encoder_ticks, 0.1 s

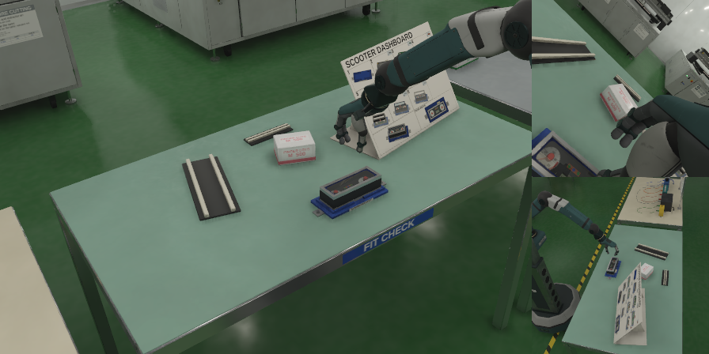R joints 94 44 83 16 -1, 26 -680 169, -1 0 -100, -6 -100 0, 40, tips 15 19 124, 24 75 126, 6 74 125. Torso joints 662. Base. Camera 844 189 871, -45 -70 -56, -81 58 -7
3119,2549,2996,2225,2037,40,15,19,124,24,75,126,6,74,125,662,0,0,2048

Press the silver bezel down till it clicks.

3118,2530,2988,2254,2037,40,15,19,124,24,74,126,6,74,125,662,0,0,2048
